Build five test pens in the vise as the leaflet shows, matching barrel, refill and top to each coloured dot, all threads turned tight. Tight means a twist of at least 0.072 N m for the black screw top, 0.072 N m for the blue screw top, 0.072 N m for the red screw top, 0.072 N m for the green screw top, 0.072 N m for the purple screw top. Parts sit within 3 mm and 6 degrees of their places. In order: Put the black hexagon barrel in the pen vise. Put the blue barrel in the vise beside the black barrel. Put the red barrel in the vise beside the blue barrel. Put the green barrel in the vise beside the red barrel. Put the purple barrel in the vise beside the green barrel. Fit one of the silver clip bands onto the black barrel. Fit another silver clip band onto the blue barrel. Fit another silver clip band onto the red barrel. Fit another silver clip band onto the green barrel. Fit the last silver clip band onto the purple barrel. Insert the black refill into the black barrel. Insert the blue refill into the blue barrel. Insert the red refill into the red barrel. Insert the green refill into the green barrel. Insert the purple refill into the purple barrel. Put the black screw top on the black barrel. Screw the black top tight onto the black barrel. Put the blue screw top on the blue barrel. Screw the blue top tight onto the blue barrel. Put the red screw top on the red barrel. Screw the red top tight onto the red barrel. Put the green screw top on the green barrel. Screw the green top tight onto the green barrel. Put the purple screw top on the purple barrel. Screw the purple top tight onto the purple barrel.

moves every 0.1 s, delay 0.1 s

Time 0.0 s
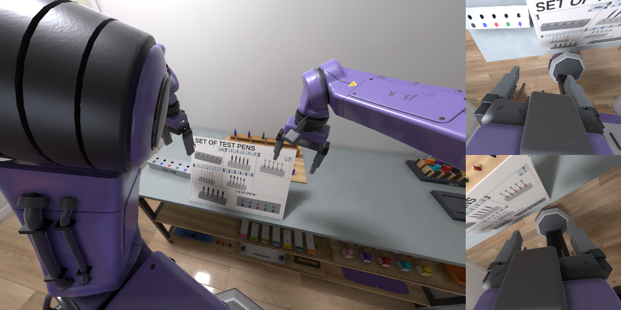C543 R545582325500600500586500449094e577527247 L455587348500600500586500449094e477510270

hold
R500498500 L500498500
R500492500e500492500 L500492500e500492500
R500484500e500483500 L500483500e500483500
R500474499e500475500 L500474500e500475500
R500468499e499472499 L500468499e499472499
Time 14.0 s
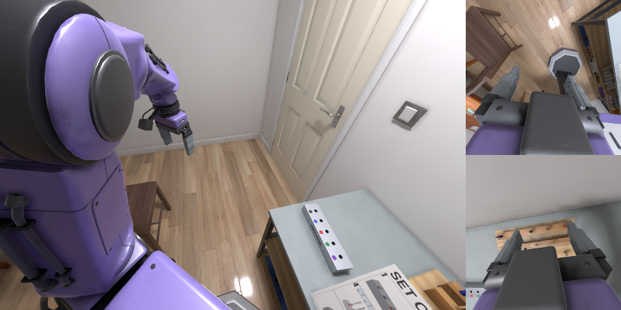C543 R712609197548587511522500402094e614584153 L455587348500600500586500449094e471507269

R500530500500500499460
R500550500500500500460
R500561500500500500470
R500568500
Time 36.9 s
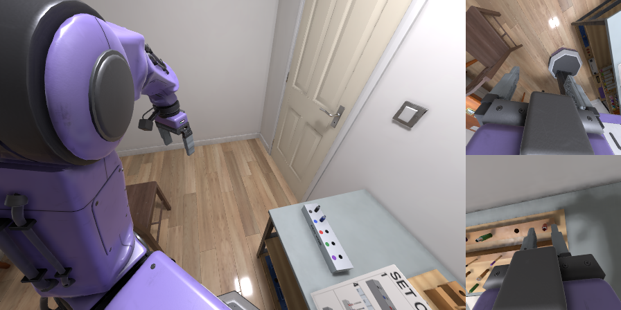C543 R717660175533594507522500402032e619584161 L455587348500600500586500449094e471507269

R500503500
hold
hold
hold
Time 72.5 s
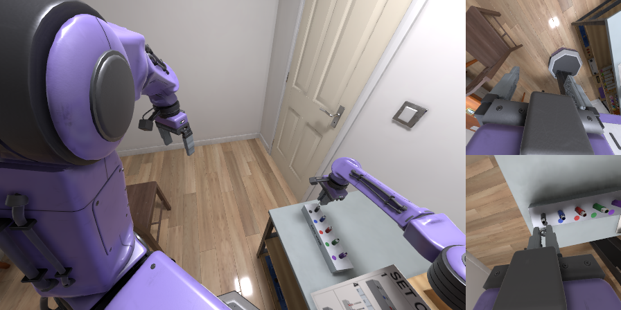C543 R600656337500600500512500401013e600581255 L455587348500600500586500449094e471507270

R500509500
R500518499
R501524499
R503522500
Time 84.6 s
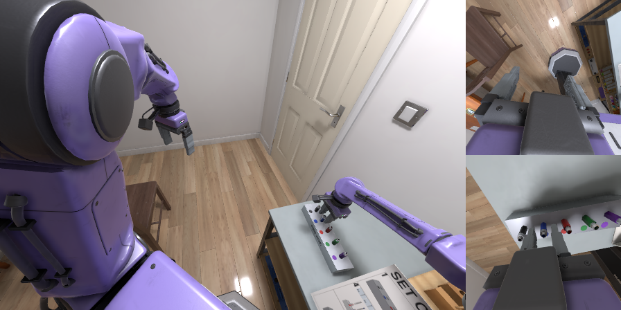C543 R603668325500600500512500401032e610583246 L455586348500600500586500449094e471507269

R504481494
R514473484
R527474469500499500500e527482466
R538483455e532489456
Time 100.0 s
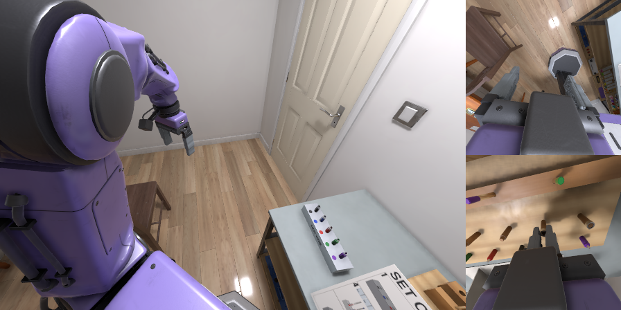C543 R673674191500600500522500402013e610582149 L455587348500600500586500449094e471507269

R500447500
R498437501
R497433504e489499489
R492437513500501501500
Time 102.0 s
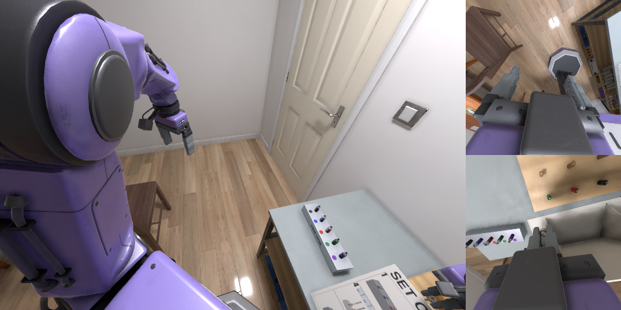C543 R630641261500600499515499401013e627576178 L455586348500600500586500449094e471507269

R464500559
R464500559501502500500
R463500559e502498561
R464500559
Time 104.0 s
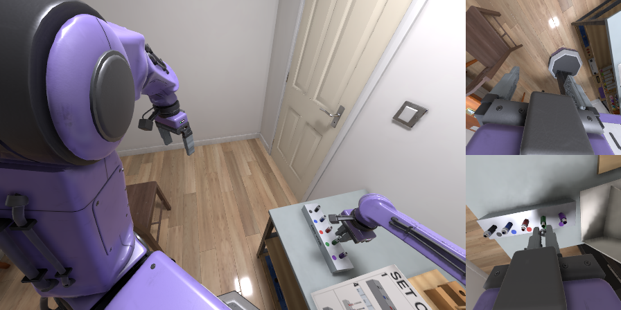C543 R605662301500600500512500401013e624583223 L455587348500600500586500449094e471507269

R502514500
R501509500
hold
hold
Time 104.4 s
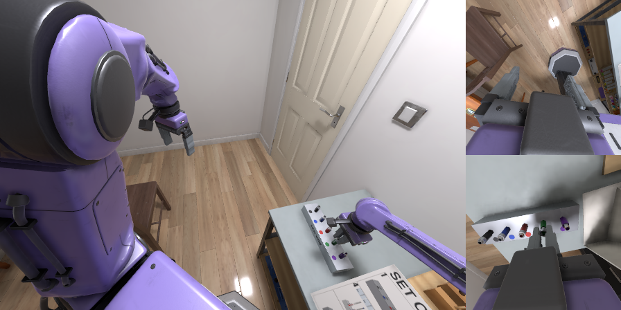C543 R605666301500600500512500401013e624586223 L455587348500600500586500449094e471507270

hold
R500504500
R500508500
R500509500
R500505500
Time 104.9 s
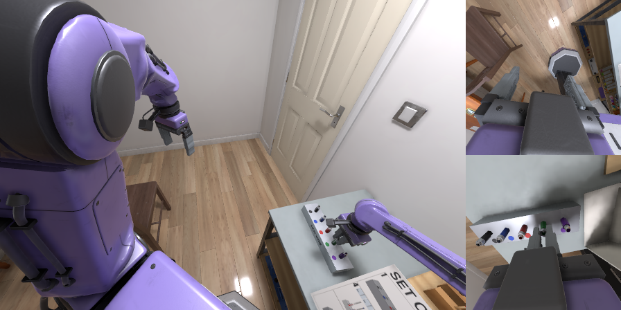C543 R606668301500600500511500401013e624586224 L455587348500600500586500449094e471507270

hold
hold
R500501500500500500519
hold
hold
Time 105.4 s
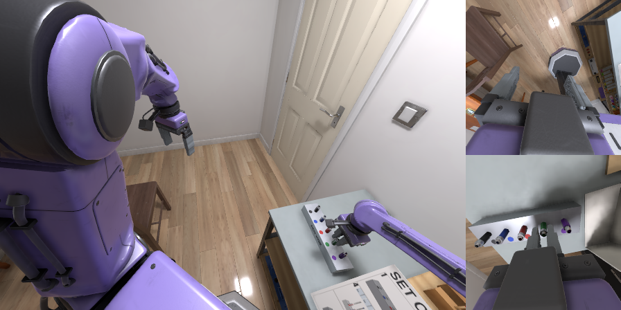C543 R606668301500600500511500401032e624586224 L455587348500600500586500449094e471507270

hold
R499492500
R500478500
R500460500e504484495
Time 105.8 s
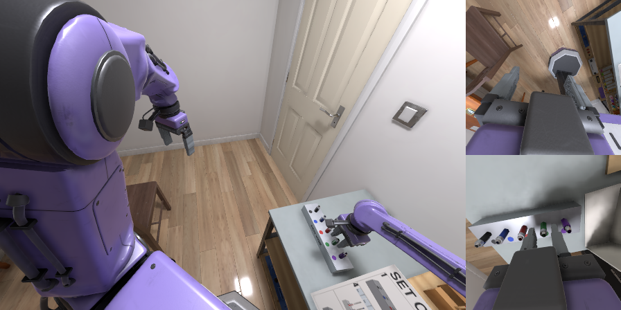C543 R605666301500600500512500401032e624585223 L455587348500600500586500449094e471507269

R501444500e505478492
R500434499e505474491
R501428497e504470490
R507435487e505473483
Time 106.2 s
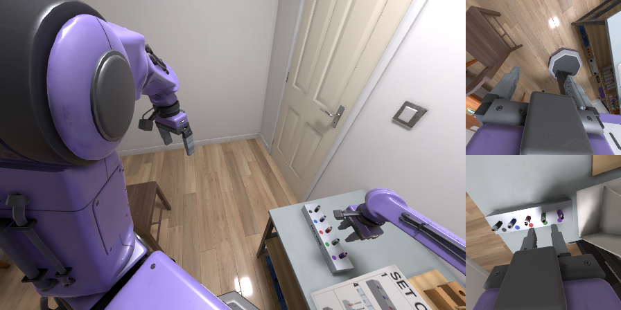C543 R606646301500600501511501401032e625577220 L455587348500600500586500449094e471507270

R516448471499499500500e508478468
R525467454e510488452
R532482443e510498438
R534494438499499501500
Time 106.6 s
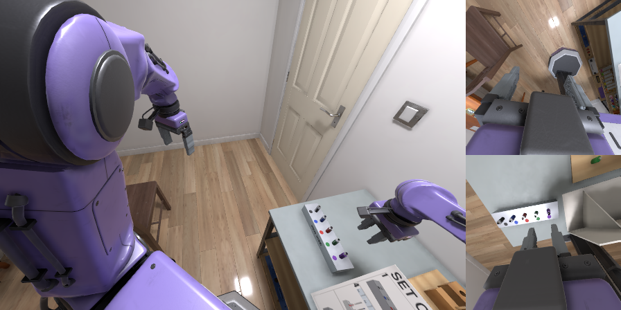C543 R612632289501600501512501401032e629572206 L455587348500600500586500449094e471507269

R535500436499498501500
R535501436
R535501436
R535501435499499500500
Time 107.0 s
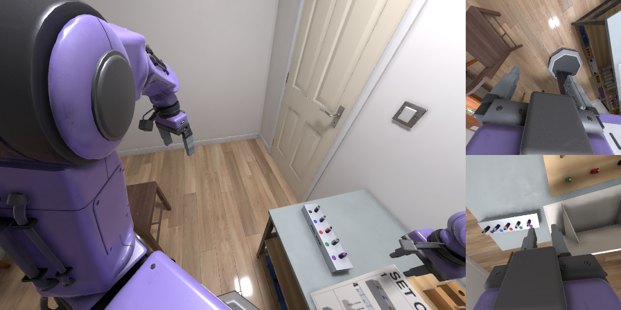C543 R624632268500600501514501401032e628574184 L455587348500600500586500449094e471507270

R535501435
R535501435499498500500
R535501435
R535501435499498500500
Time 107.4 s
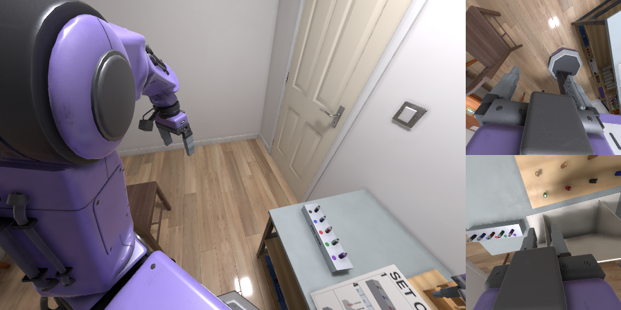C543 R635632247500600501516501401032e621577164 L455587348500600500586500449094e471507270

R535501435
R536501436
R536501435499499500500
R536501435499498500500
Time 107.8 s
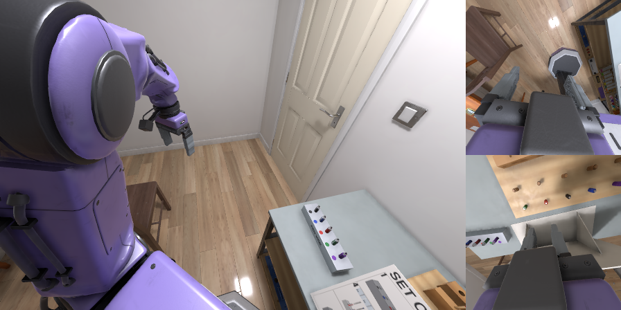C543 R647633226500600501517501401032e611581150 L455587348500600500586500449094e471507270

R535501435
R535500436
R535500436500499499500
R535500436500499499500
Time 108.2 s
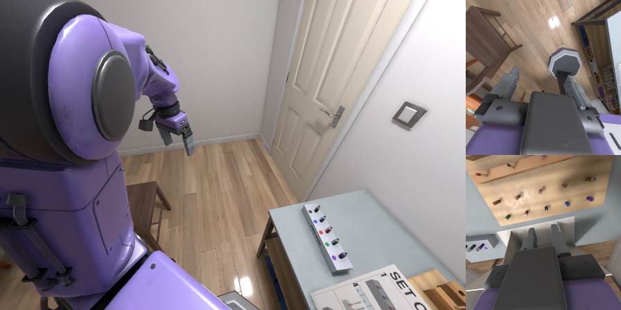C543 R659633205499600500519500402032e603584142 L455587348500600500586500449094e471507270

R535501436500498499500
R535501435
R535501436499499500500
R532508440499499500500
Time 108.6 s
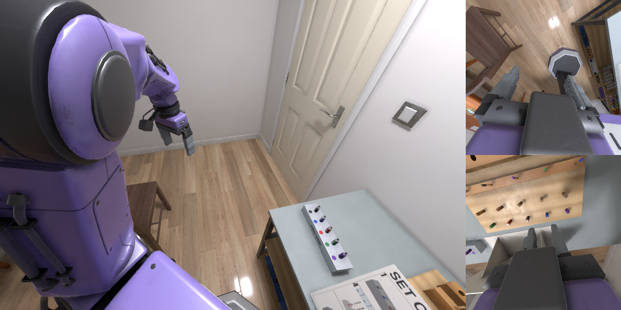C543 R670633183500600501521501402032e599586139 L455587348500600500586500449094e471507270

R528523449
R520541463499499499500
R512557479e500516503
R505566491
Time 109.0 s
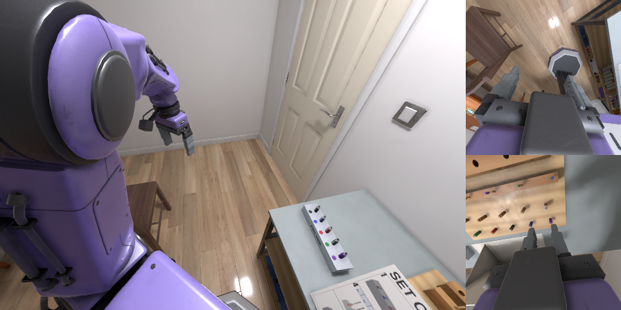C543 R678644169499600500522501402032e600588140 L455587348500600500586500449094e471507270

R501571498
R500565500
R500553500
R500535501e503508505
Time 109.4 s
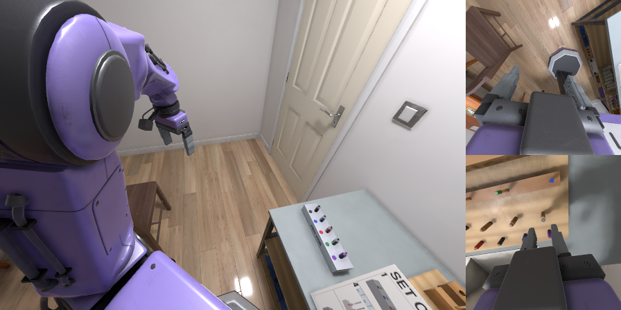C543 R678665168499600500522500402032e601592142 L455587348500600500586500449094e471507269

R500519501
hold
hold
hold
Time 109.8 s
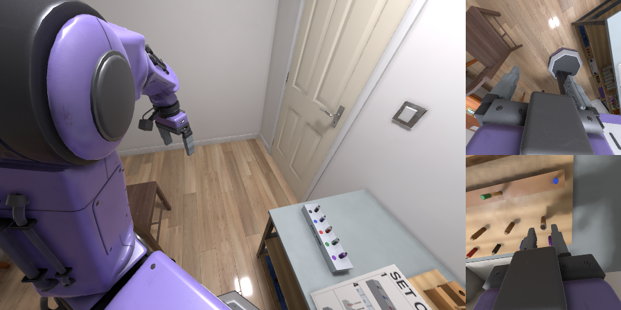C543 R678670169500600500522500402032e601594143 L455587348500600500586500449094e471507270

R500507500
R500514500
R500518500
R500516500
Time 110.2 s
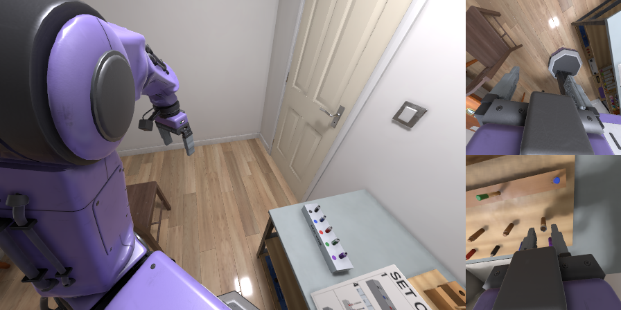C543 R678674169500600500522500402032e602594144 L455587348500600500586500449094e471507270

R499510500
R499505500
hold
R500500500
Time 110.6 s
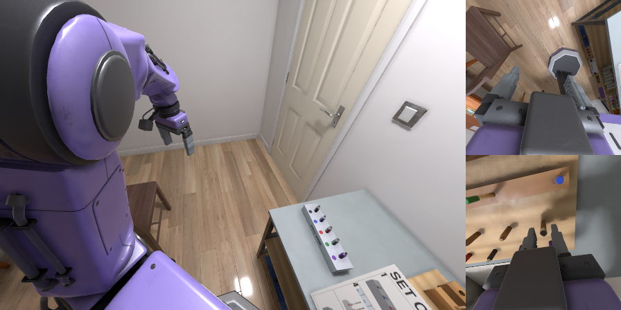C543 R678676169500600500522500402032e603594144 L455587348500600500586500449094e471507270

hold
hold
R500500500500500500468
hold
hold
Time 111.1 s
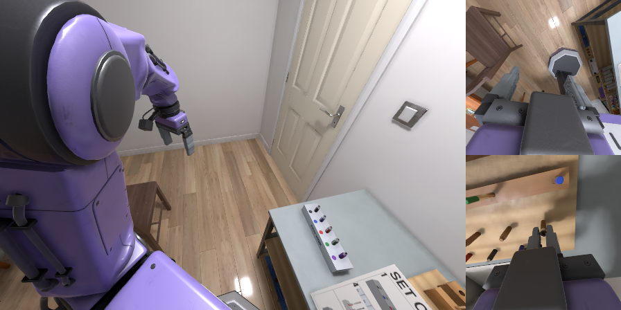C543 R678676169500600500522500402013e603594144 L455587348500600500586500449094e471507270

hold
R500492500
R500479500
R500462500e493495492
R499446500e492493491
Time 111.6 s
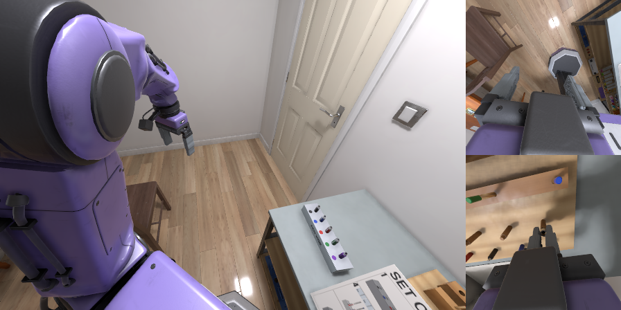C543 R678673169500600500522500402013e601593143 L455587348500600500586500449094e471507270

R499436500e494491492
R500431500e496489494
R500430500
R500430500
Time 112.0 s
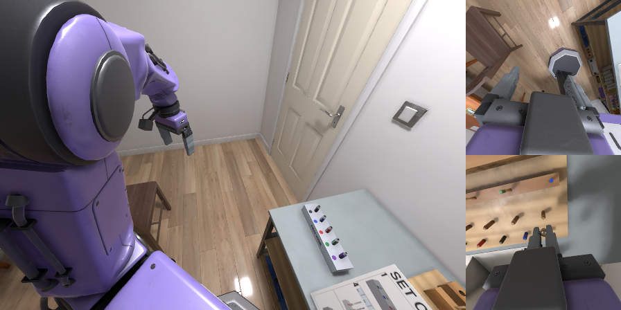C543 R678652169501600500522500402013e599590140 L455587348500600500586500449094e471507270

R500430500
R500430501
R498431504
R493433511e508483504
